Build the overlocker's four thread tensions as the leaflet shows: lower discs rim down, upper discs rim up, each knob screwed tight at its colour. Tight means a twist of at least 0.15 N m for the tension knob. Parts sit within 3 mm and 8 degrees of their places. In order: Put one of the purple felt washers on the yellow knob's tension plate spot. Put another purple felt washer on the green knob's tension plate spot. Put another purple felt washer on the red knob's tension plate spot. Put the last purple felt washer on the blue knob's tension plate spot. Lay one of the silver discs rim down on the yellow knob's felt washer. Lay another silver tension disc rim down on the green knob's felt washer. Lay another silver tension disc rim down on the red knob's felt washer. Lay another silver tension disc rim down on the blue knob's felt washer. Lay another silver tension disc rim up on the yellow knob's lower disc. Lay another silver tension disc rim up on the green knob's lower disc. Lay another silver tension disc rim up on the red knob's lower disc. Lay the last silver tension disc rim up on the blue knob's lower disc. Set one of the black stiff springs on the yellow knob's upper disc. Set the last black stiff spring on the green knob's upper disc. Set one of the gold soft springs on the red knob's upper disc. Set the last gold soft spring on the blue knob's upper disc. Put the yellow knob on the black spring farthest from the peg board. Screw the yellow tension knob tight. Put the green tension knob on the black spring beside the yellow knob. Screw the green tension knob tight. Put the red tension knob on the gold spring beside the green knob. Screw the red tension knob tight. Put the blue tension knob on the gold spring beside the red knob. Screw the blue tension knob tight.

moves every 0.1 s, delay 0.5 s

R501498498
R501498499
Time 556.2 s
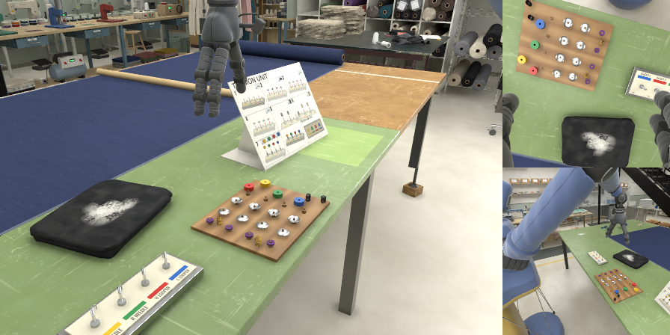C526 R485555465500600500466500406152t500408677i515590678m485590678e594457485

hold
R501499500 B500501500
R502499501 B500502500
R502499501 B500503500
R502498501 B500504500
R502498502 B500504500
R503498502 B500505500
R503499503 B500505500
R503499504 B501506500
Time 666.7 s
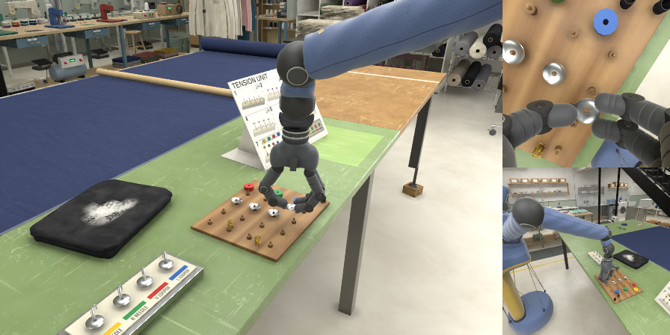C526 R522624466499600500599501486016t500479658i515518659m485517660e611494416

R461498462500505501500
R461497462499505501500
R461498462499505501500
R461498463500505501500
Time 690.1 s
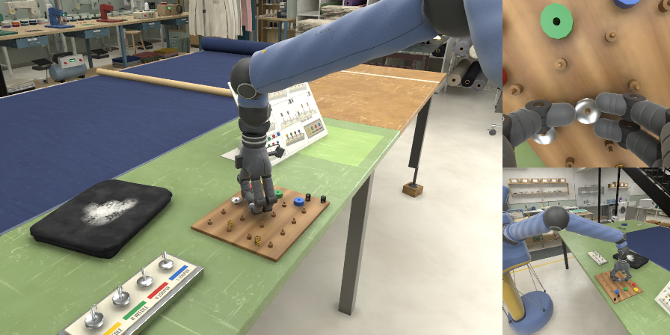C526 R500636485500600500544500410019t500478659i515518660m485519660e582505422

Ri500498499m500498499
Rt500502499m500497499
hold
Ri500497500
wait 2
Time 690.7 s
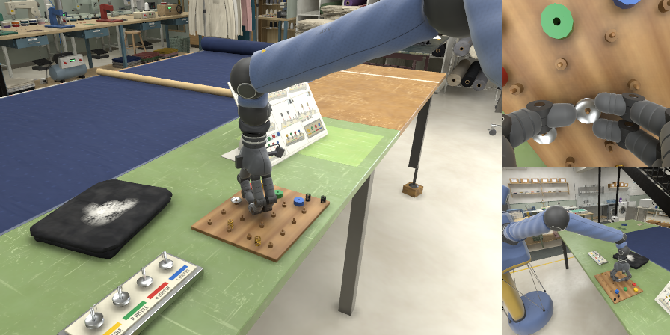C526 R500636485500600500544500410017t500479658i515518659m485518660e582505422

R501494498
R500488498500499500500e497501500
R499477497500497500500e498495498
R496467492500496500500e497489496
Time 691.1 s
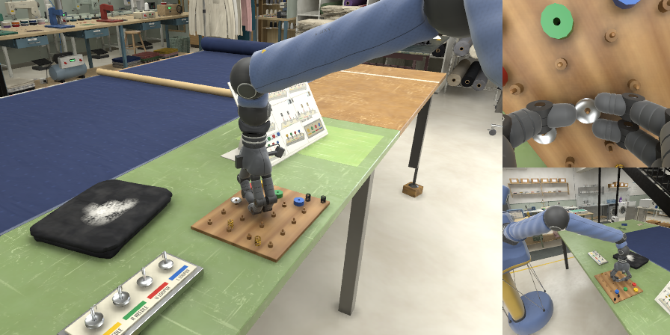C526 R500636485500600500544500410016t500479658i515518659m485517660e582505422

R487465480500494500500
R479470468500493500500
R473481460500493499500
R470492456500492499500
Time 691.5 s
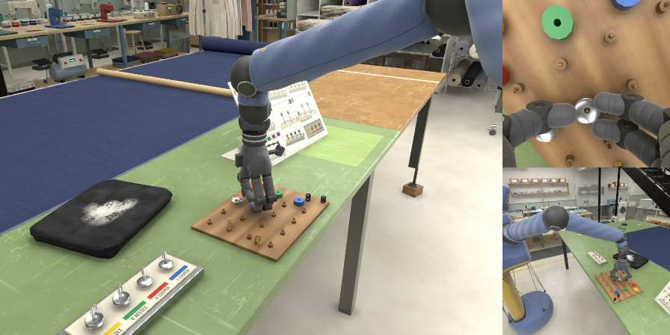C526 R500634485500600500544500410016t500479658i515517660m485517660e583504421

R469498454499492500500
R469498454499492500500e481497497
R470498455499492500500
R470498455499491500500
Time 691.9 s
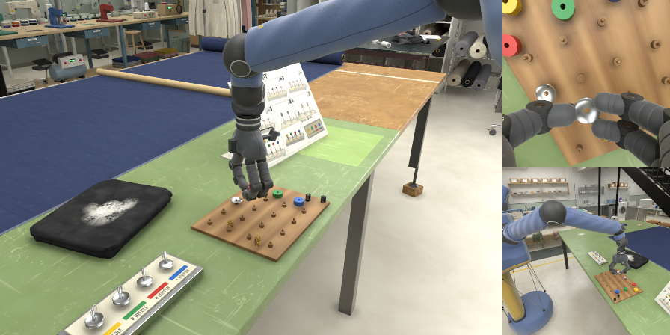C526 R495621477499600501552501414016t500479658i515517660m485517660e584497419

R469498455499491501500
R469498454500492501500
R470498454500492501500
R469498454499492500500e472497493
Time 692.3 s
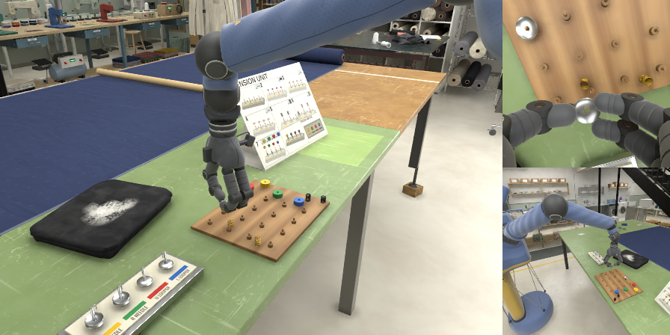C526 R482619458500600501561500421016t500479658i515517660m485517660e577492416

R469499455499492500500
R470500456499492501500
R473500460499492501500
R478501466499493500500
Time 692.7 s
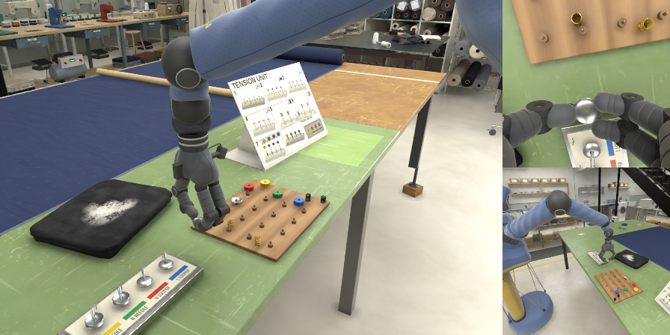C526 R469620439500600501571500429016t500479658i515517660m485517660e567488413

R484503475500494500500
R489504483500494501500
R496502492t500502500i500497498m500499500
hold
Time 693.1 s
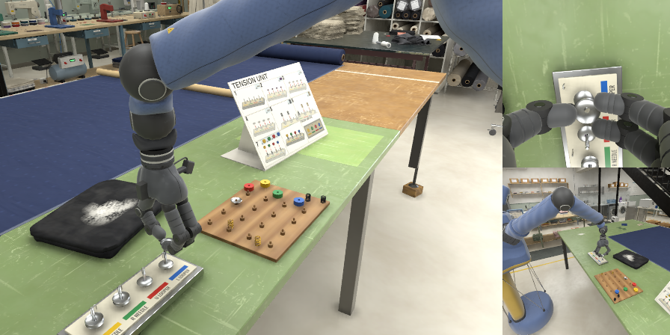C526 R455620420500600501579500439016t500479658i515517660m485517660e555485409

R501498499
Rt500504499m500498500
Rt500503499m500499500
hold
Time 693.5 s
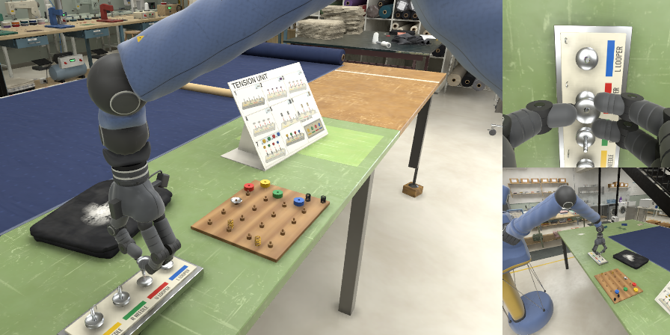C526 R448622409501600501584500446016t500479658i515517660m485517660e546484405

R500499498t500502499
R500501498
R500502498
R501503499
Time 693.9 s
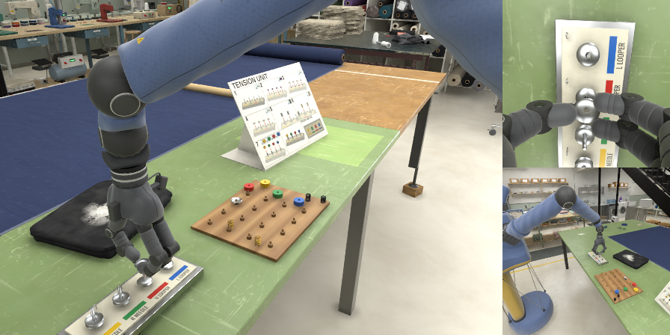C526 R447622408500600500585500447016t500479659i515516660m485517660e546484405

R501503499
R501503499
R500503499
R500503499
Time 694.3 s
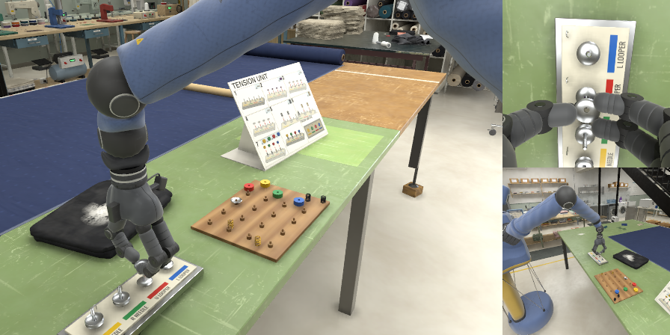C526 R447623408500600500585500447016t500479659i515517660m485517660e546484405

R501503499e498509504
R501503499
R501504499
R501504498
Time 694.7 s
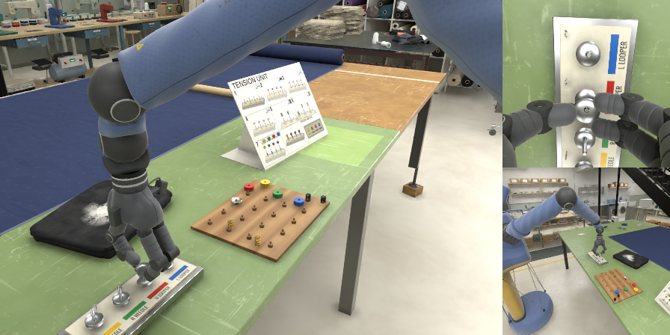C526 R447625408500600500585500447016t500479659i515517660m485517660e545485405

R501503498
R501503499
R501503499
R501503499
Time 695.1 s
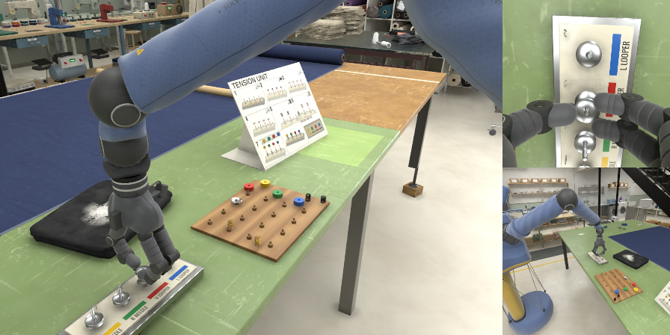C526 R447627408500600500585500447016t500479659i515517660m485517660e545487406

R500503499
R500502499
R501501499
hold
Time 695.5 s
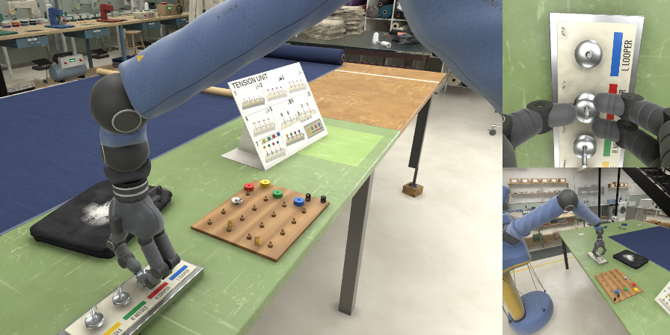C526 R447629408500600500585500447016t500479659i515517660m485517660e544488406

hold
Rt500503498i500498499
hold
hold
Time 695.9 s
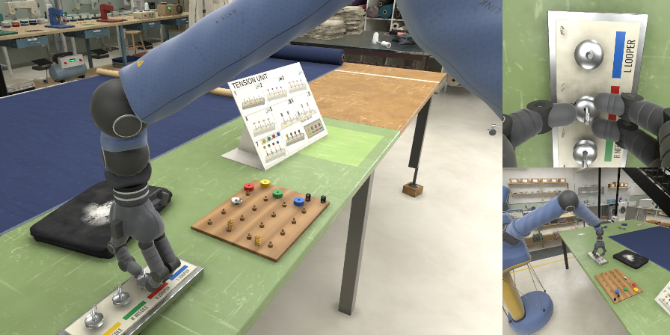C526 R447631408500600500585500447016t500479659i515517660m485517660e544489407

Rt500501500i500499500m500499500
Rt500499501i500501500m500501500
Rt500497501i500502500m500502500
Rt500496500i500504500m500504500
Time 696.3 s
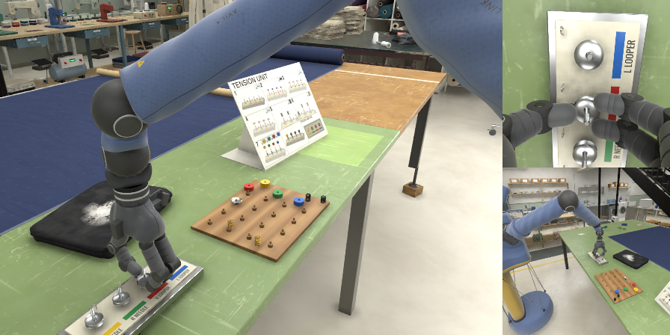C526 R447631408500600500585500447016t500479659i515517660m485517660e544489407

Rt500495500i500505500m500505500
Rt500493500i500509500m500509500
R500498498t500495500
Rt500497500
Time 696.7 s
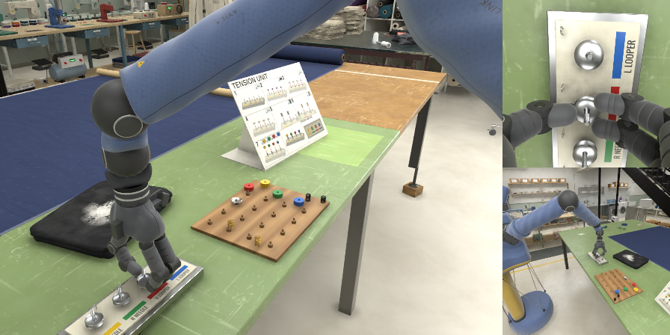C526 R447631408500600500585500447016t500479659i515517660m485517660e544489407

hold
hold
Rt500501500
R501497499
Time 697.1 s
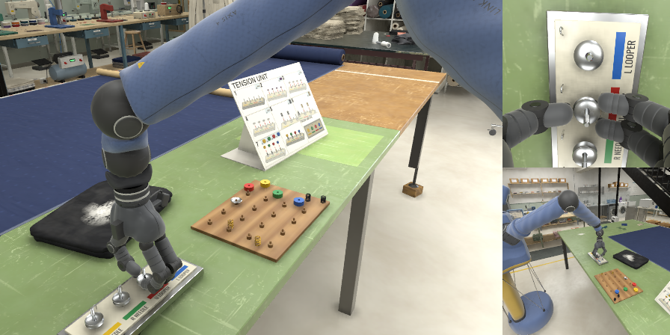C526 R447631408500600500585500447026t500473659i515522660m485522660e544489407

R501492499
R501485500
R503475504
R507469512
R515476527
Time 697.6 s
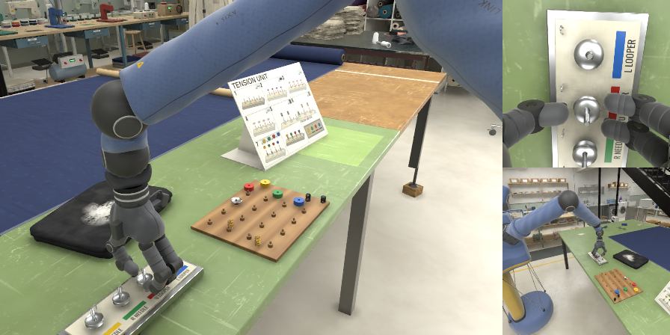C526 R447631408500600500585500447034t500471659i515527660m485527660e544489407

R522487541
R525496549e519508510
R525498549500499500500e516511510
R525498548e514510509
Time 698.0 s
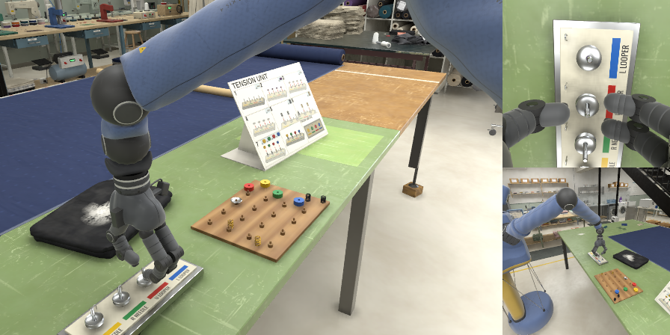C526 R448624410500600500585500447034t500471659i515527660m485527660e546486406

R525498547e512508507
R525498547e508508506
R525498548e506509506
R525498548e504510506
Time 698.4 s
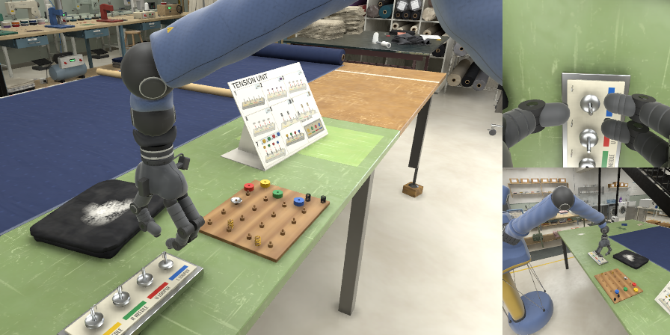C526 R457620428500600500585500447034t500471659i515527660m485527660e555485409

R525498548e501510505
R525499548e499511505
R525500549501499500500e496512505
R525505548e493516506
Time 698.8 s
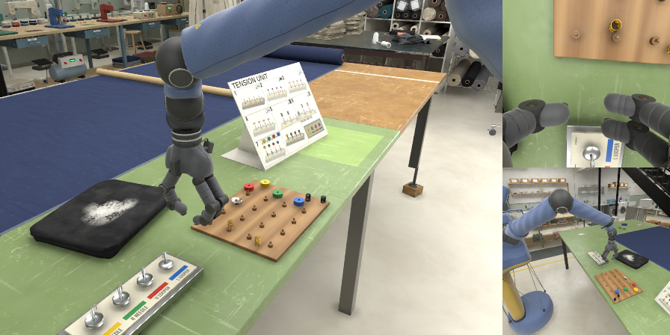C526 R467620449500600499585500448034t500471659i515527660m485527660e563487412

R524510544e490520507
R521518537e489522507
R514522527e489523507
R508521515e490522507
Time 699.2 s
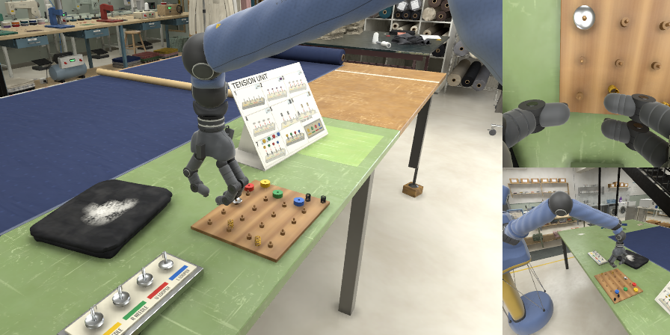C526 R477620471500600499585500448034t500471659i515527660m485527660e566490414

R504517505e493518505
R502508499e495511503
R501501498501500500500e495508502
hold
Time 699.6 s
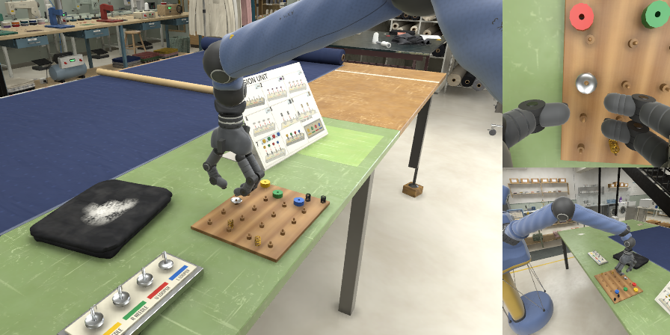C526 R486626489500600499586500449034t500471659i515527660m485527660e564496416

hold
R500502499
R501505499
R501506498
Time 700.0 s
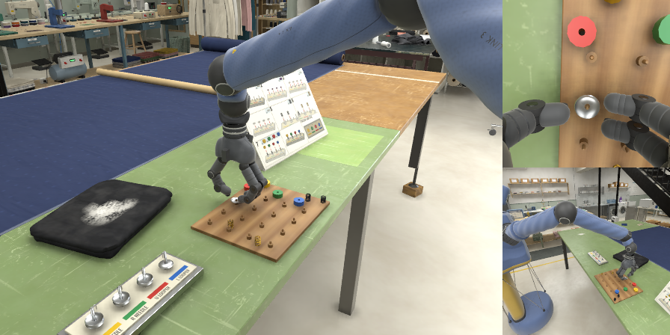C526 R488633492500600499586500449034t500471659i515527660m485527660e563501418

R501504498
R501501498
hold
Rt500504500i500496500m500496500
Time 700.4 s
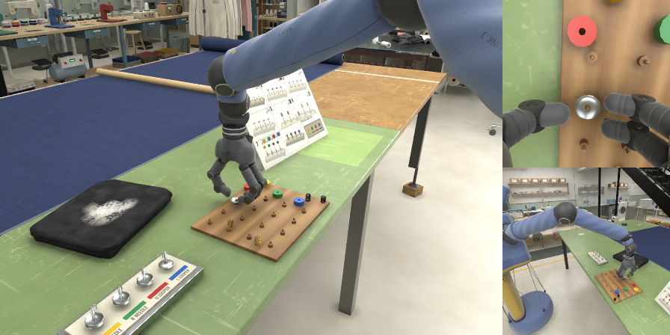C526 R487634492500600500586500449034t500471659i515527660m485527660e563502418

Rt500505500i500495500m500495500
Rm500495500
Rt500503500i500495500m500495500
Rt500502500i500495500m500495500
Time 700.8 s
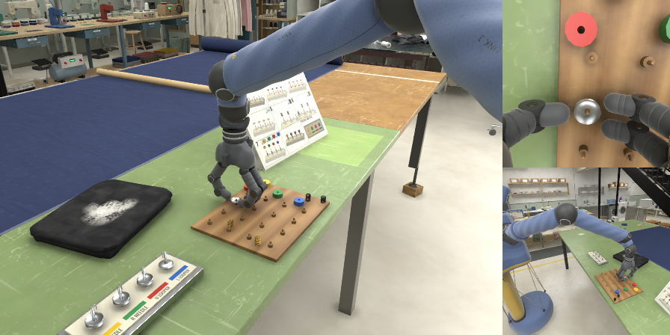C526 R488636492500600500586500449034t500471659i515527660m485527660e562503418

Rt500502500i500495500m500495500
Rt500503500i500495500m500495500
Rt500500499i500500499m500499499
Rt500502498i500499499m500499499
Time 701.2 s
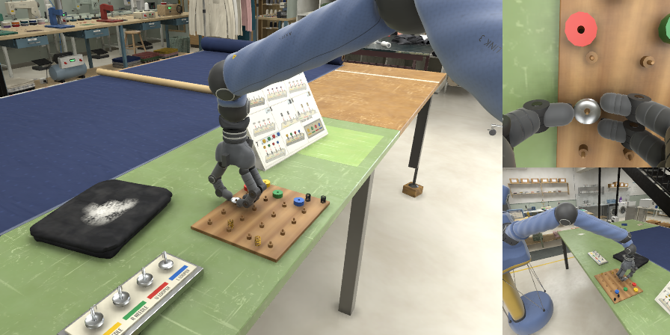C526 R488636492500600500586500449025t500476659i515523660m485523660e562503418

Ri500500499
Rt500503499i500498500m500498500
hold
hold
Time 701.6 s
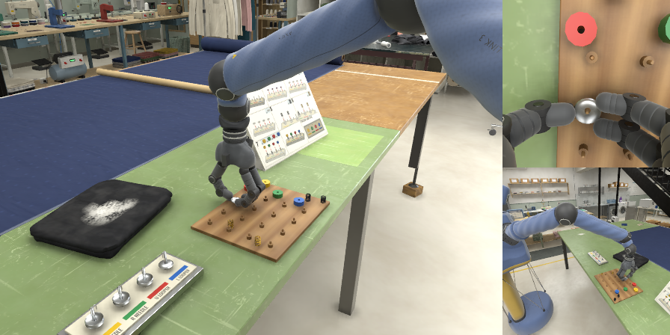C526 R488636492500600500586500449019t500477659i515518660m485518660e562503418

Ri500497499m500498499
Rm500498499
hold
hold
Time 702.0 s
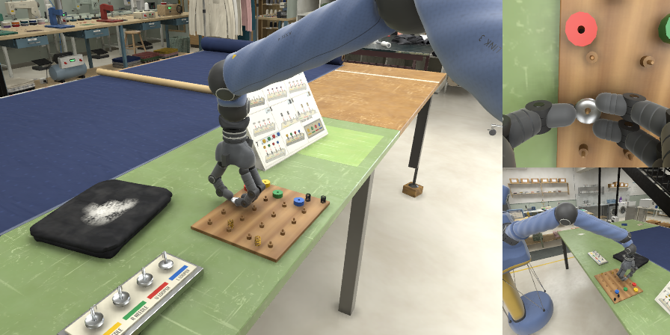C526 R488636492500600500586500449018t500478658i515518659m485518660e562503418

R501495499
R500489499
R499478497
R498468492
R492465480
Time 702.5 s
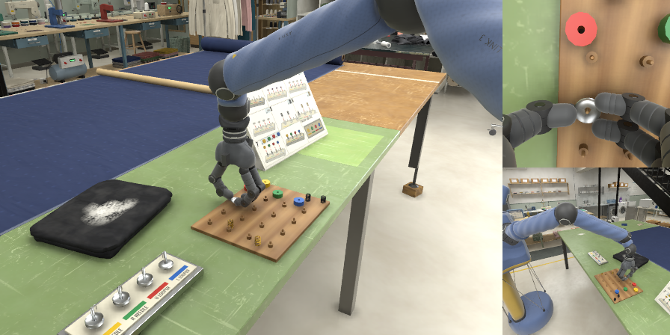C526 R488636492500600500586500449016t500479658i515518660m485517660e562503418

R486469467
R481480457
R479491453e497495497
R478497452e495499498
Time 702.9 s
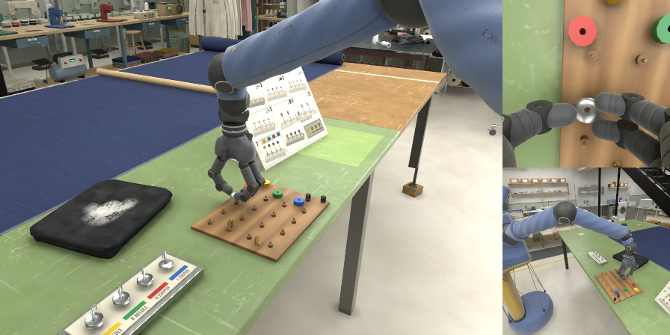C526 R487630492500600500586500449016t500479658i515518659m485517659e563500418

R477499451e493499498
R477498450
R478498450
R478498450
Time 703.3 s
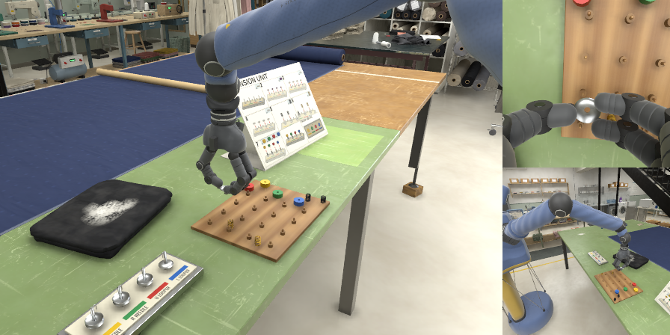C526 R481620477500600501586501449016t500479658i515517659m485517659e566491414

R478498451
R478499451499501500500
R478499453e484502497
R480500457
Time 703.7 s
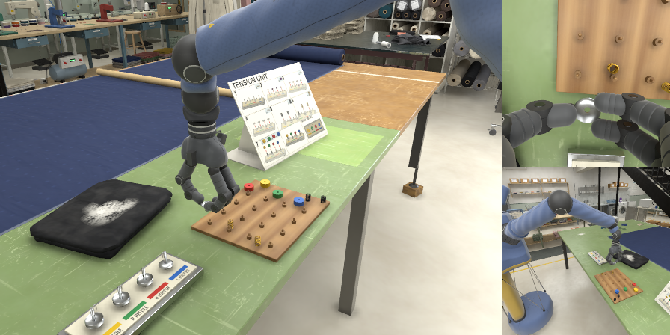C526 R471620457500600501586500449016t500479658i515517659m485517659e565489413

R485502464
R489504473
R493504482
R497502491
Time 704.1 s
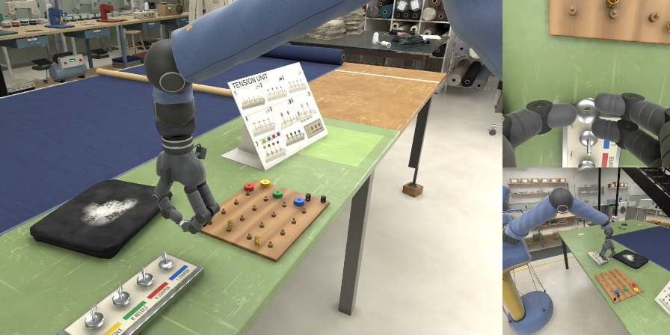C526 R462620436500600501585500448016t500479658i515517659m485517659e560486410

hold
hold
hold
R500498498
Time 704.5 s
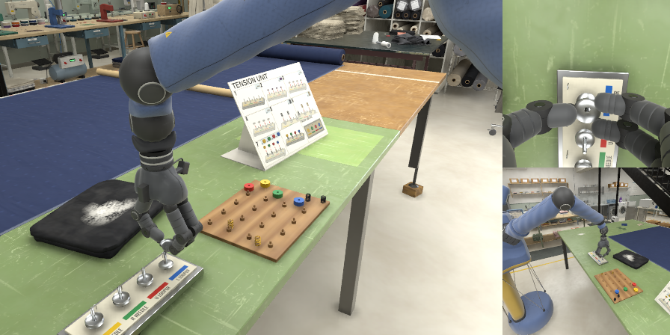C526 R456622422500600500585500448016t500479658i515517659m485517659e555485409

hold
R500500498
R500502499
R501503499
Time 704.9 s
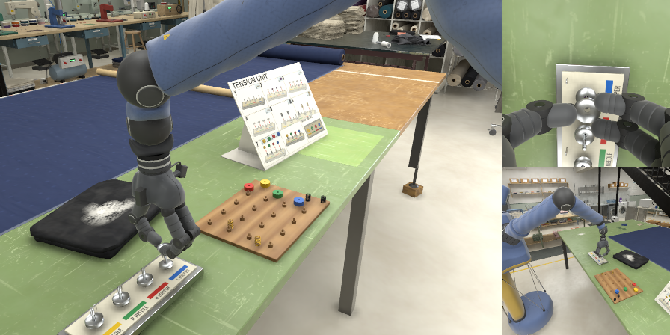C526 R455622421500600500585500448016t500479658i515517659m485517659e554486408

R501502499
R501502499
R500503499
R500503498
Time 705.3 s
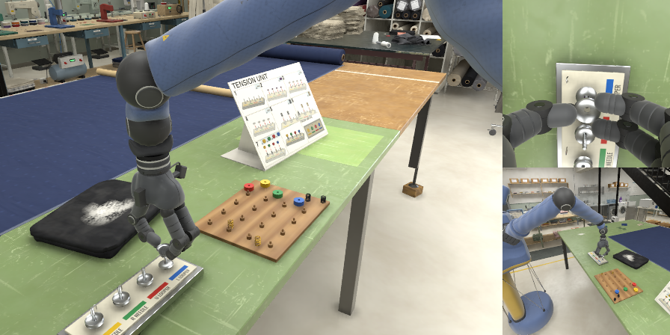C526 R455623421500600500585500448016t500479658i515517659m485517659e553486408

R501503498
R501503499
R501504499
R500504499
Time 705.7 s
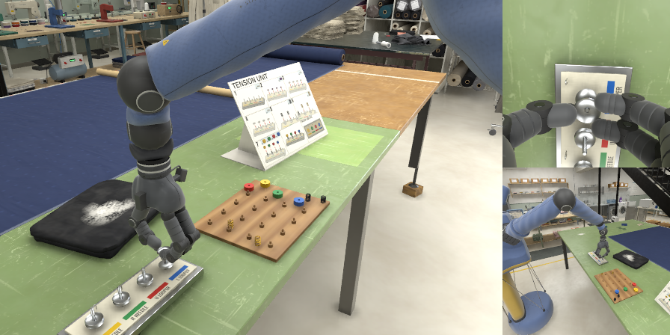C526 R455625421500600500585500448016t500479658i515517659m485517659e553486409

R500504499
R501503499
R501503498
R501503498
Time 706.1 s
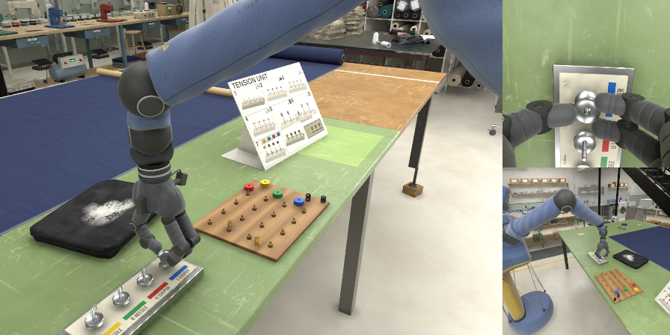C526 R455627421500600500585500448016t500479658i515517659m485517659e552487409

R501503499
R501502499
R500501499
R500500499
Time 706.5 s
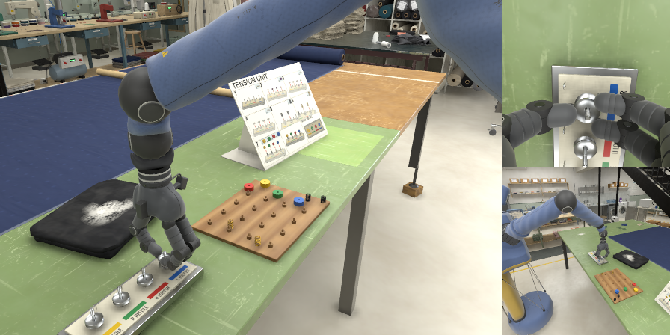C526 R455629421500600500585500448016t500479658i515517659m485517659e552489409

hold
hold
hold
Rt500502500i500497499m500499500
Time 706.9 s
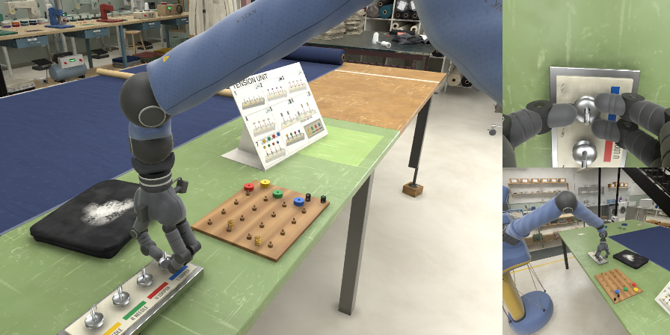C526 R455631421500600500585500448016t500479658i515518659m485517659e551490410

Rt500501500i500499499
Rt500499500i500501500m500501500
Rt500498500i500502500m500502500
Rt500496500i500503500m500504500
R501499498t500495500i500504500m500505500
Rt500494500i500508500m500509500
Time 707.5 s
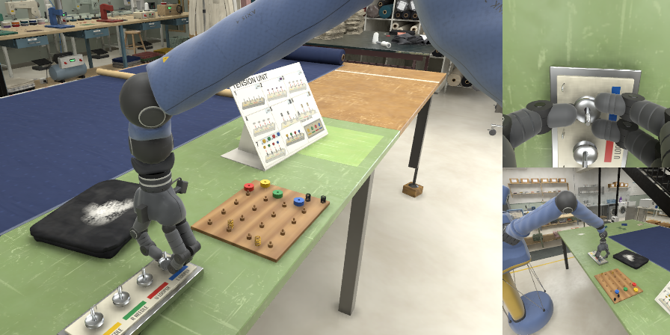C526 R455631421500600500585500448016t500479658i515518659m485517660e551490410

hold
Rt500497501
Ri500502501
hold
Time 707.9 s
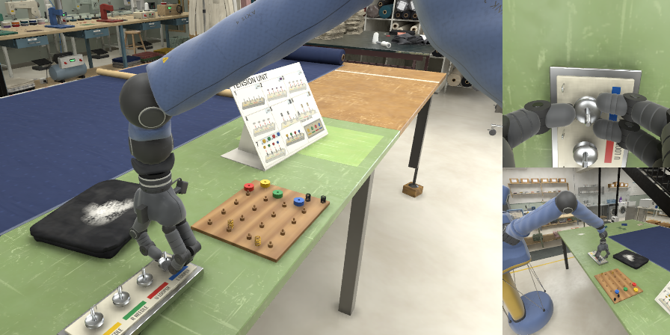C526 R455632421500600500585500448021t500476658i515520659m485519660e551490410

R501494499
R501487499
R501476499
R501465499e507489497
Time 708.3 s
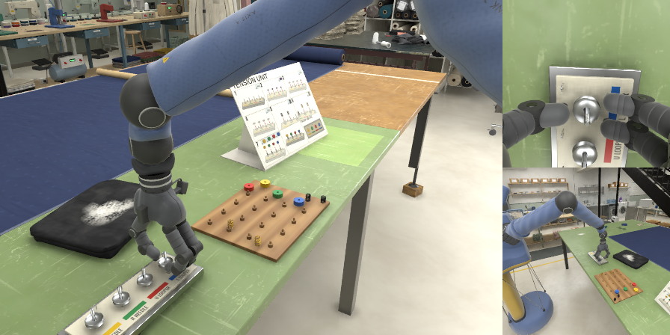C526 R455632421500600500585500448034t500471659i515527660m485527660e551490410

R507464504e513490499
R516469511
R519481514
R516491512
R510497506
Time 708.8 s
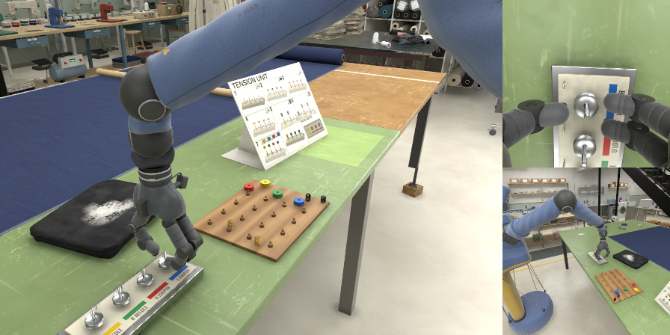C526 R455627421500600500585500448034t500471659i515527660m485527660e553487409

R504498502
R501498499501500500500
hold
hold
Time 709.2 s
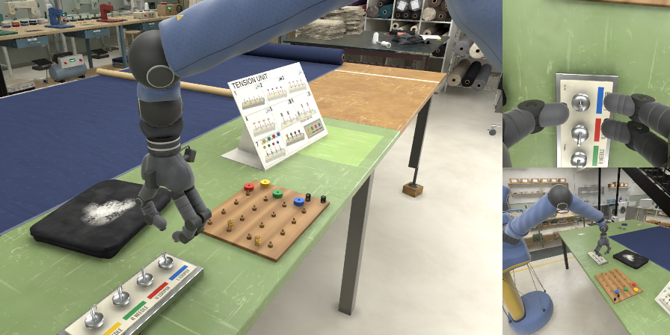C526 R460614425500600500585500448034t500471659i515527660m485527660e561483409

Rm500500501
Rt500497504i500504504m500504505
Rt500484514i500520514m500520515
Rt500460520i500543519m500543519
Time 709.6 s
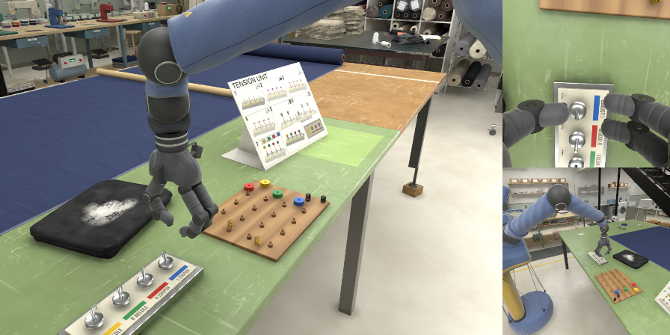C526 R462614427500600500585500448034t500471659i515527660m485527660e563483409

Rt500450515i500555513m500554513
Rt500455505i500539505m500539505
hold
Rt500488497i500510498m500510498
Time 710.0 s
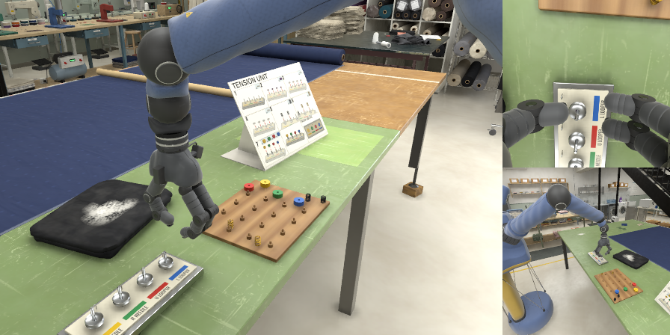C526 R463614427500600500585500448038t500469661i515529663m485530663e563483409

hold
Rt500500499i500501499m500501499
R507498503t500509500i500489500m500490500
R515497510500501500500t500512500m500488500
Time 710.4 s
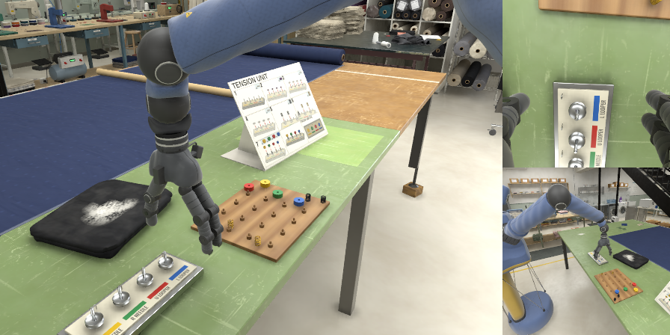C526 R462614427500600500585500448146t500415679i515583680m485584680e563483409

R525496518500502500500t500511499i500489499m500489499
R534496525500502500500t500508499i500490499m500490499
R539495529500502500500t500506500i500489500m500489500
R541496530500502500500t500506500i500488500m500488500e532511509
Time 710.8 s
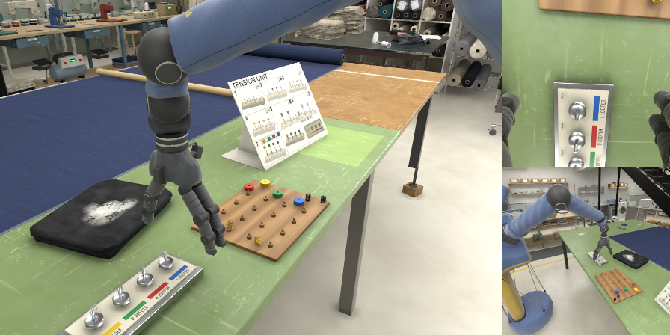C526 R463614428500600500585500448152t500410677i515588678m485588678e563483409

R541496531500502499500t500507500i500488500m500488500e532512508
R541496531501503499500t500508500i500488500m500488500
R541495532501503499500t500508500i500488500m500488500
R541495531t500508500i500488500m500488500
